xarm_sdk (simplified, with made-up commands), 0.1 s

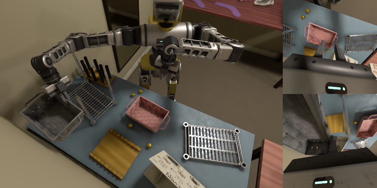R 458 -516 350, 39 23 -89, -78 60 -19, 4. L 339 -34 351, 0 0 -100, 49 87 0, 32. Base. Camera 869 -174 986, -57 1 -82, 5 100 -2
right.set_servo_cartesian([458.3, -516.5, 350.4, -168.0, 24.2, -122.5])
right.set_gripper_position(30)
left.set_servo_cartesian([339.5, -34.5, 350.6, 180.0, 0.0, 150.4])
left.set_gripper_position(249)
base.move(0.0, 0.0, 0.0)

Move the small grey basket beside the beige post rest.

right.set_servo_cartesian([486.1, -473.3, 361.8, -168.1, 24.2, -122.1])
right.set_gripper_position(41)
left.set_servo_cartesian([339.5, -34.2, 350.2, 180.0, 0.0, 150.5])
base.move(-0.3, 0.0, 0.0)
